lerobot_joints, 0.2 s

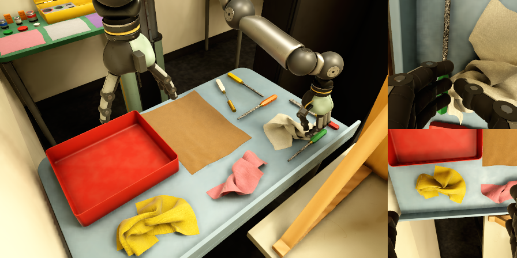R joints 128 43 -129 98 -74 25 50, 548 -308 363, 0 0 -100, 0 100 0, 126, tips 0 -75 145, 23 74 147, 0 74 147, -23 74 147. L joints 47 -10 6 42 57 -77 -52, 687 217 75, 8 0 -100, -100 -5 -8, 1, tips 0 11 145, 23 -8 146, 0 -8 146, -23 -8 147. Torso joints 841. Base. Camera 974 -470 714, -58 41 -70, 60 80 -2
{"right_j1.pos": 127.6, "right_j2.pos": 42.5, "right_j3.pos": -129.5, "right_j4.pos": 98.4, "right_j5.pos": -73.9, "right_j6.pos": 24.6, "right_j7.pos": 49.9, "right_grip.pos": 100, "right_thumb_x.pos": 0.0, "right_thumb_y.pos": -75.3, "right_thumb_z.pos": 145.1, "right_index_x.pos": 23.0, "right_index_y.pos": 73.6, "right_index_z.pos": 146.7, "right_middle_x.pos": 0.0, "right_middle_y.pos": 73.6, "right_middle_z.pos": 146.7, "right_ring_x.pos": -23.0, "right_ring_y.pos": 73.6, "right_ring_z.pos": 146.7, "left_j1.pos": 46.6, "left_j2.pos": -9.7, "left_j3.pos": 5.6, "left_j4.pos": 41.6, "left_j5.pos": 57.4, "left_j6.pos": -77.3, "left_j7.pos": -51.9, "left_grip.pos": 1, "left_thumb_x.pos": 0.0, "left_thumb_y.pos": 10.6, "left_thumb_z.pos": 145.0, "left_index_x.pos": 23.0, "left_index_y.pos": -7.8, "left_index_z.pos": 146.3, "left_middle_x.pos": 0.0, "left_middle_y.pos": -8.3, "left_middle_z.pos": 146.5, "left_ring_x.pos": -23.0, "left_ring_y.pos": -7.8, "left_ring_z.pos": 146.6, "t1.pos": 841.1, "forward.pos": 0.0, "left.pos": 0.0, "turn_left.pos": 0.0}

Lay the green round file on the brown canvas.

{"right_j1.pos": 127.5, "right_j2.pos": 42.5, "right_j3.pos": -129.5, "right_j4.pos": 98.4, "right_j5.pos": -73.9, "right_j6.pos": 24.6, "right_j7.pos": 49.9, "right_grip.pos": 100, "right_thumb_x.pos": 0.0, "right_thumb_y.pos": -75.3, "right_thumb_z.pos": 145.1, "right_index_x.pos": 23.0, "right_index_y.pos": 73.6, "right_index_z.pos": 146.8, "right_middle_x.pos": 0.0, "right_middle_y.pos": 73.6, "right_middle_z.pos": 146.8, "right_ring_x.pos": -23.0, "right_ring_y.pos": 73.6, "right_ring_z.pos": 146.8, "left_j1.pos": 47.2, "left_j2.pos": -9.8, "left_j3.pos": 7.6, "left_j4.pos": 40.0, "left_j5.pos": 54.9, "left_j6.pos": -75.1, "left_j7.pos": -49.9, "left_grip.pos": 3, "left_thumb_x.pos": 0.0, "left_thumb_y.pos": 11.6, "left_thumb_z.pos": 145.0, "left_index_x.pos": 23.0, "left_index_y.pos": -9.8, "left_index_z.pos": 146.3, "left_middle_x.pos": 0.0, "left_middle_y.pos": -9.3, "left_middle_z.pos": 146.5, "left_ring_x.pos": -23.0, "left_ring_y.pos": -9.8, "left_ring_z.pos": 146.6, "t1.pos": 841.1, "forward.pos": 0.1, "left.pos": -0.1, "turn_left.pos": 0.0}
